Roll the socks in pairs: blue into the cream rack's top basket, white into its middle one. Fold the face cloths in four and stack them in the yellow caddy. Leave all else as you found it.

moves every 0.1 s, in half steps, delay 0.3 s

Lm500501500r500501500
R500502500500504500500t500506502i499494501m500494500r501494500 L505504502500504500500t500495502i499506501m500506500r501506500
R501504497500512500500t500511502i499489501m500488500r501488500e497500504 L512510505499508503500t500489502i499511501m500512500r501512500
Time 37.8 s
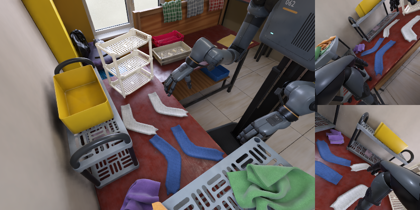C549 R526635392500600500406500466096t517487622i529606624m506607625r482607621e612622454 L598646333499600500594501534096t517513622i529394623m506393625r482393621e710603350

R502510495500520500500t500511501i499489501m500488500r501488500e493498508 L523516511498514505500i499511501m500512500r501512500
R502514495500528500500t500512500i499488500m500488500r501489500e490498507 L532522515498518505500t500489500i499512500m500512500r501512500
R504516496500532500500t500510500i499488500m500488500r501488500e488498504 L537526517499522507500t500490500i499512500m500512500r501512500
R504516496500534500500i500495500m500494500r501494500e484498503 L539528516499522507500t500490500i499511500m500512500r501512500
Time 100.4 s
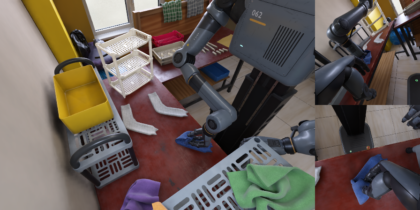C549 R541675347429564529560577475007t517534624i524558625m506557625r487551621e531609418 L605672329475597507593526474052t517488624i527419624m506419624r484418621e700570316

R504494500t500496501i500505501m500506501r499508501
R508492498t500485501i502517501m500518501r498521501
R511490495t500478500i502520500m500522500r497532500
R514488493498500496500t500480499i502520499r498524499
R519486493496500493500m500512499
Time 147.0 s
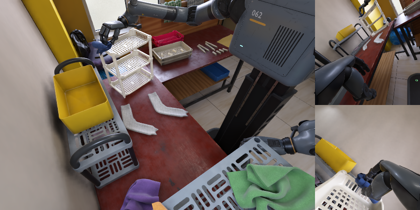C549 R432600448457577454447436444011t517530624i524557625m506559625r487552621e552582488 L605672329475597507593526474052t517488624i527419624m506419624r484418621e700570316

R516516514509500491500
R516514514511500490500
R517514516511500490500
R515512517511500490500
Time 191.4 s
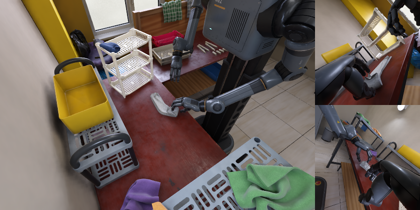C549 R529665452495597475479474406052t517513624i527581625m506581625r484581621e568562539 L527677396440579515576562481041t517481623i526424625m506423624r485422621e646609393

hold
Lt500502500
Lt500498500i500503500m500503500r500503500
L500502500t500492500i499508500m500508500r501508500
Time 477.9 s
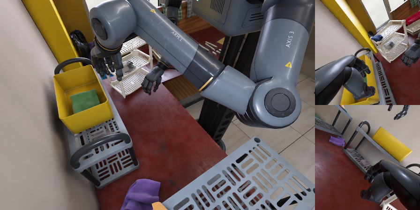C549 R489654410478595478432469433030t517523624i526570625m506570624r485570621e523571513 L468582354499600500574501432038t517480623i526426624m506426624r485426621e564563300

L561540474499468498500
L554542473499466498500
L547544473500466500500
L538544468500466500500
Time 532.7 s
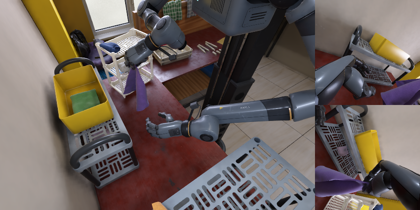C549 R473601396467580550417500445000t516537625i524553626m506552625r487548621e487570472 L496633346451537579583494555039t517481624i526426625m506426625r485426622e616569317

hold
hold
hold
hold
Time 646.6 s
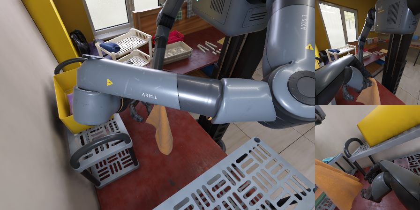C549 R485641354553539424416508446026t517526623i525568625m506569625r485570621e510585479 L498591334560578516510512401000t515461624i524448626m506455623r487453621e555549294

hold
hold
hold
hold
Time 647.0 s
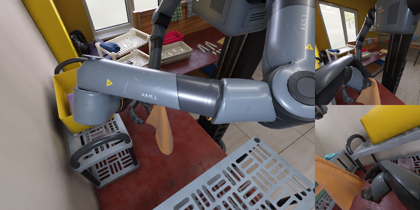C549 R485642353556541428419509442027t517525623i526569625m506569625r485570621e505583477 L498591334560578516510513401000t515461624i524448626m506455623r487453621e555549294

R504500500
R509502500
R515502499
R520500495
R521498492
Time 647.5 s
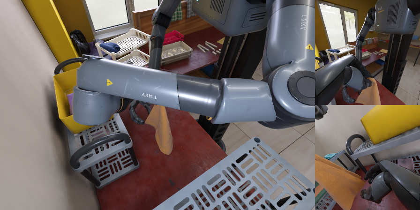C549 R486642353556541428419509442027t517525623i526569625m506569625r485570621e506583477 L498591334560578516510513401000t515461624i524448626m506455623r487453621e555549294

R517498489
R516494488
R517492489
R513494491
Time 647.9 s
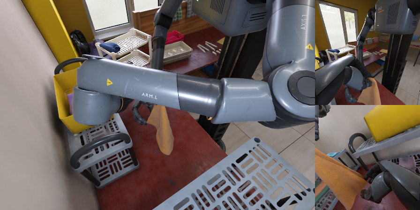C549 R489642352556541428419509442028t517525623i526569625m506569625r485570621e507584477 L498591334560578516510513401000t515461624i524448626m506455623r487453621e555549294

R510496493
hold
hold
hold
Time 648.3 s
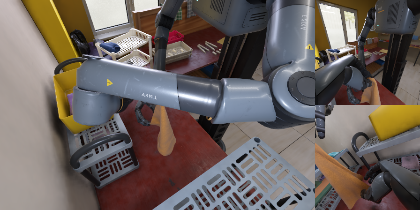C549 R493640349556541428419509442028t517525623i526569625m506569625r485570621e509586476 L498591334560578516510513401000t515461624i524448626m506455623r487453621e555549294

hold
hold
hold
hold
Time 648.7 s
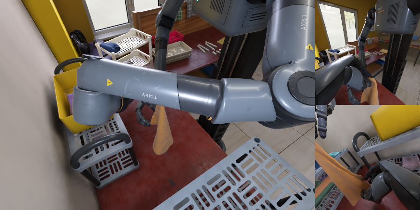C549 R493640349556541428419509442028t517525623i526569625m506569625r485570621e509586476 L498591334560578516510513401000t515461624i524448626m506455623r487453621e555549294

hold
hold
hold
hold
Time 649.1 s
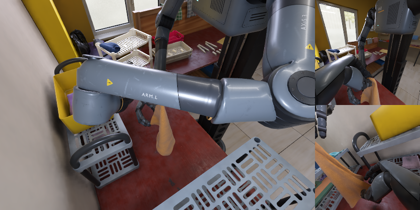C549 R493640349556541428419509442028t517525623i526569625m506569625r485570621e509586476 L498591334560578516510513401000t515461624i524448626m506455623r487453621e555549294

hold
hold
hold
hold
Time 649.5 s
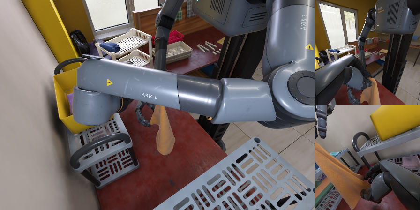C549 R493640349556541428419509442028t517525623i526569625m506569625r485570621e509586476 L498591334560578516510513401000t515461624i524448626m506455623r487453621e555549294

hold
hold
hold
hold
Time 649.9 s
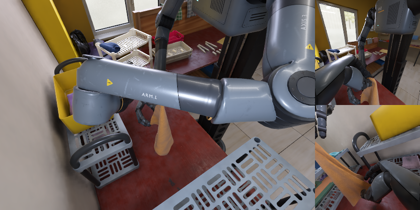C549 R493640349556541428419509442028t517525623i526569625m506569625r485570621e509586476 L498591334560578516510513401000t515461624i524448626m506455623r487453621e555549294

hold
hold
hold
hold
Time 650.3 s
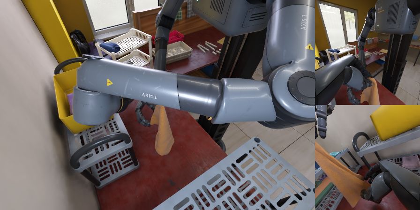C549 R493640349556541428419509442028t517525623i526569625m506569625r485570621e509586476 L498591334560578516510513401000t515461624i524448626m506455623r487453621e555549294

hold
hold
hold
hold
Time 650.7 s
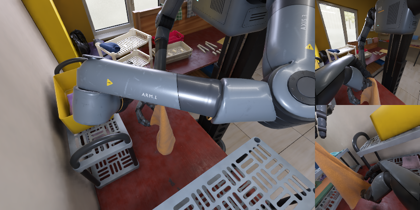C549 R493640349556541428419509442028t517525623i526569625m506569625r485570621e509586476 L498591334560578516510513401000t515461624i524448626m506455623r487453621e555549294

hold
hold
hold
hold
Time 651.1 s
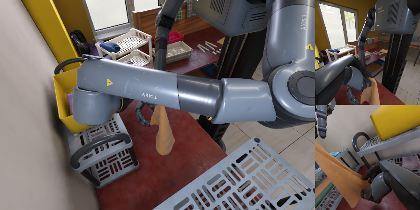C549 R493640349556541428419509442028t517525623i526569625m506569625r485570621e509586476 L498591334560578516510513401000t515461624i524448626m506455623r487453621e555549294

hold
hold
hold
hold
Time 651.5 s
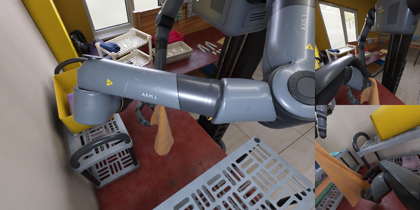C549 R493640349556541428419509442028t517525623i526569625m506569625r485570621e509586476 L498591334560578516510513401000t515461624i524448626m506455623r487453621e555549294

hold
hold
hold
hold
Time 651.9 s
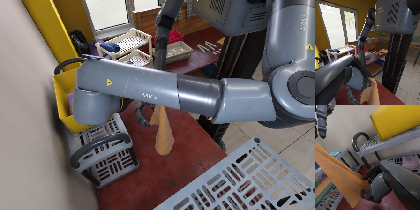C549 R493640349556541428419509442028t517525623i526569625m506569625r485570621e509586476 L498591334560578516510513401000t515461624i524448626m506455623r487453621e555549294

hold
hold
Rt500501500i500499500m500499500
Rt500505500i500495500m500495500r500496500
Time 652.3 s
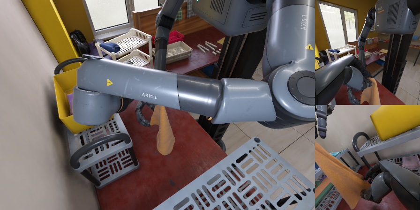C549 R493640349556541428419509442028t517525623i526569625m506569625r485570621e509586476 L498591334560578516510513401000t515461624i524448626m506455623r487453621e555549294

hold
Ri500495500m500495500r500496500
Rt500503500i500495500m500495500r500496500
Rt500503500i500495500m500495500r500496500
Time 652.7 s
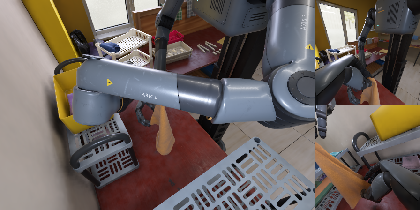C549 R493640349556541428419509442021t517528623i525565625m506565625r486567621e509586476 L498591334560578516510513401000t515461624i524448626m506455623r487453621e555549294

Rt500503500i500495500m500495500r500496500
Rt500504500i500495500m500495500r500496500
Rt500504500i500495500m500495500r500496500
Rt500504500i500495500m500495500r500496500
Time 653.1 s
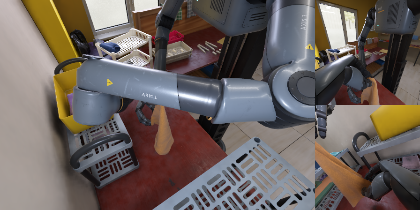C549 R493640349556541428419509442011t517531623i525560625m506560625r486563621e509586476 L498591334560578516510513401000t515461624i524448626m506455623r487453621e555549294

Rt500504500i499494500m500495500r500496500
Rt500504500i499494500m500495500r500496500
Rt500505500i499494499m500494500r500496500
Rt500506500i499494499r500496500
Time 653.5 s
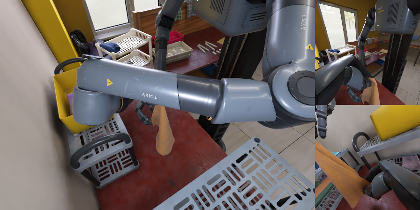C549 R493640349556541428419509442003t517535623i524555625m506554625r486558621e509586476 L498591334560578516510513401000t515461624i524448626m506455623r487453621e555549294

Rt500504499i500496499m500498499r501494500
Rt501512496i499491497m500495497r501493500
Rt502520493i499487495m500493496
Rt502524491i499486494m500492496
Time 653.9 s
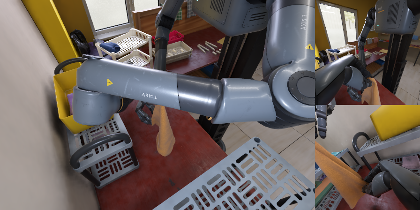C549 R493640349556541428419509442000t517535625i524552625m506551626r487553621e509586476 L498591334560578516510513401000t515461624i524448626m506455623r487453621e555549294

hold
R502500499
R503502496i499486494
R504502496
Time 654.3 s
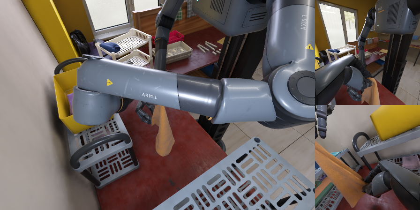C549 R493640349556541428419509442000t517536624i524551625m506550625r487547621e509586476 L498591334560578516510513401000t515461624i524448626m506455623r487453621e555549294

R504502496
R504504496
R504504496
hold
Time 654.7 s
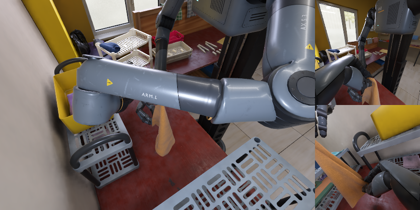C549 R494641348556541428419509442000t517536624i524551625m506550625r487547621e510586476 L498591334560578516510513401000t515461624i524448626m506455623r487453621e555549294

hold
hold
hold
hold
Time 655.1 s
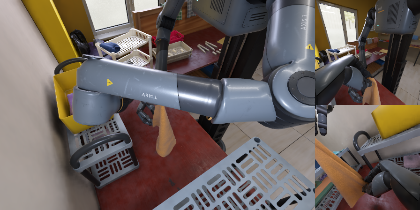C549 R494641347556541428419509442000t517536624i524551625m506550625r487547621e511586475 L498591334560578516510513401000t515461624i524448626m506455623r487453621e555549294

hold
hold
hold
hold
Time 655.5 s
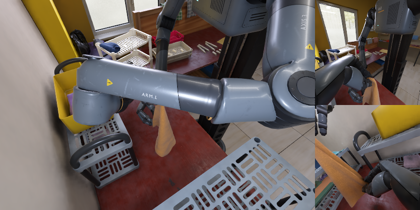C549 R494641347556541428419509442000t517536624i524551625m506550625r487547621e511586475 L498591334560578516510513401000t515461624i524448626m506455623r487453621e555549294

R498496505498506501500 L496500502496496502500
R498494514499512503500 L493502504493490504500e508488494
R498492523501520502500 L490506507487484506500
R494488529501524502500 L488508508484480508500
R494488532502526504500 L487510511484476508500
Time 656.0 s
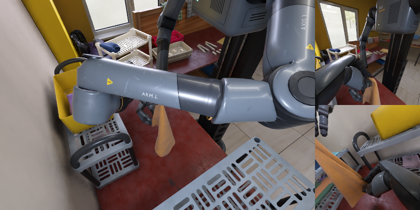C549 R494641348554541426417508444000t517536624i524551625m506550625r487547621e512587475 L497592335559579516512511401000t515461624i524448626m506455623r487453621e555549294

R492488533503526505500t502522492 L487510509486476507500
R492488533505524506500 L488512508486476507500
R492486533505520506500 L488512508486476507500
R490484534507516505500 L490512507487474506500
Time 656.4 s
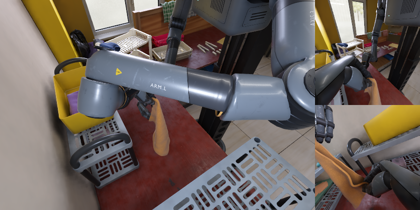C549 R492638354539543419409507460000t517537624i524551625m506550625r487547621e528590480 L494594336553583516527501404000t515461624i524448626m506455623r487453621e559547292

R490484534508512507500e527496522 L493514508489474505500
R489482537511506508500e503492532 L497514508488472504500
R488482535515500508500e487488538 L498516510491472504500
R488480535520500508500e477484538 L499516507493474504500m500503498
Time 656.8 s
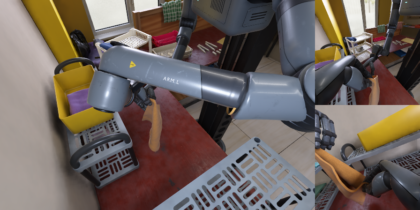C549 R489635363524550417404504474000t517537624i524551625m506550625r487547621e544591484 L491597338546587517547492412000t515461624i524448625m506454623r487453621e565546290

R490480534523500511500e469484537 L501518506493474504500
R490482529526500512500 L501518506492476502500
R492482529526500512500 L501516506494478501500
R493482526526500512500 L500516504495478503500
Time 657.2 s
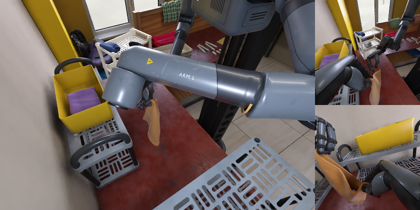C549 R487632370521560423403501475000t517537624i524551625m506550625r487547621e541589490 L491600340541589519562489422000t515461624i524448625m506454623r487453621e569545289

R494484523528500511500 L503516505496478502500
R494484523528500511500 L503516505496480500500
R494484523526500512500e469490509 L502516504494480501500
R495484522527500509500 L502514504495478503500
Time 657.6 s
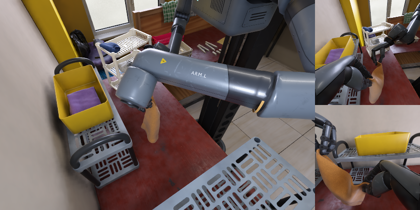C549 R485629376514576436403497475000t517537624i524551625m506550625r487547621e535586496 L491604341536591522574486434000t515461624i524448625m506454623r487453621e574544289

R494482523527500509500 L504516504495476503500
R495482522525500510500 L506516504493474504500
R497484521522500509500 L508516503493472504500
R499484521520498508500 L511514504494472505500
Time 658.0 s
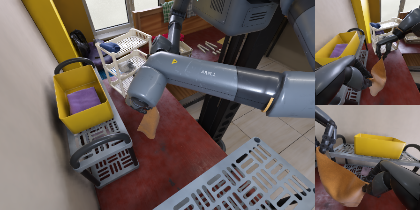C549 R483625382508588453403495475000t517537624i524551625m506550625r487547621e529584498 L491607342532592524584485448000t515461624i524448625m506454623r487453621e578544289

R499484521520496508500 L512514505493472508500
R501484520517492507500 L514514506492474511500
R503486519514488506500 L517514507493474512500
R503488516512486507500 L519512506494476514500
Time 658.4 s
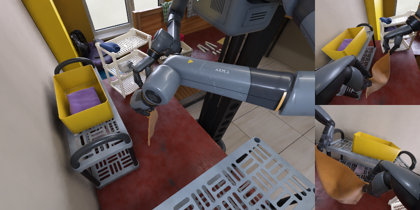C549 R482622387501595467404492473000t517537624i524551625m506550625r487547621e526583498 L493610343524594525593485467000t515461624i524448625m506453624r487453621e584543289

R505488515512484507500 L520510508492476515500
R505488515512482505500 L522510509492476515500
R506488513509482505500 L521510507490476516500
R506490513506482504500 L522508509490478516500
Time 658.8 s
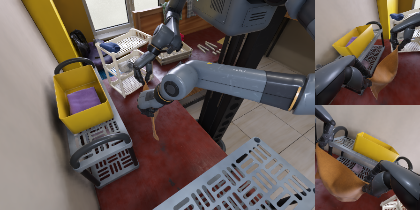C549 R483619391498597478407490464000t517537624i524551625m506550625r487547621e523581500 L496613344510597523599493485000t515460624i524448625m506453624r487453621e593545291

R507490510506482504500 L521508507490480516500
R506492508505484502500 L517506507491482513500e545534542
R504494504503488501500 L512506505494488510500e532524533
L505504502496494504500e517514521
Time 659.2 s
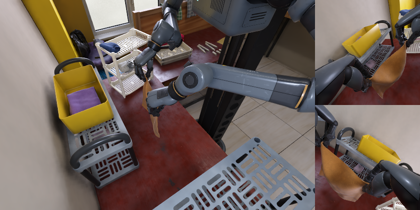C549 R484617395497599484414490449000t517537624i524552625m506550625r487547621e518576505 L501615346494598517600506504000t514460624i524448625m506453624r487453621e609556302

R500498500
L500500500
hold
hold
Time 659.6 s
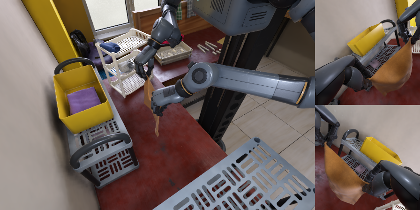C549 R485616395498599485417490445000t517537624i524552625m506550625r487547621e517574506 L502616347488598513599510510000t514460624i524448625m506453624r487453621e613559306

hold
hold
hold
hold
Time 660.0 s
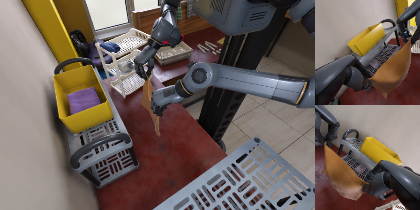C549 R485616395498599485417490445000t517537624i524552625m506550625r487547621e517574506 L502616347489599513599510510000t514460624i524448625m506453624r487453621e613559306

R500500500501500502500
hold
hold
hold
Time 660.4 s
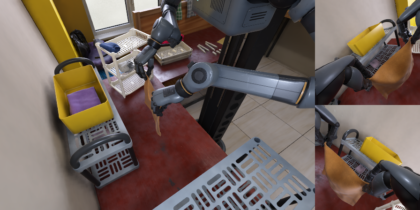C549 R485616395497599486417490445000t517537624i524552625m506550625r487547621e517574506 L502616347489599513599510510000t514460624i524448625m506453624r487453621e613559306

hold
hold
hold
hold
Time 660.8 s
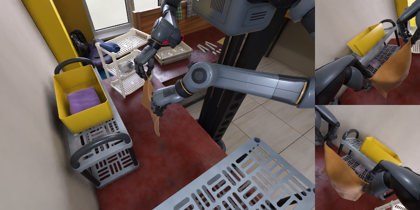C549 R485616395497599486417489445000t517537624i524552625m506550625r487547621e517575506 L502616347489599513599510510000t514460624i524448625m506453624r487453621e613559306

hold
hold
hold
hold
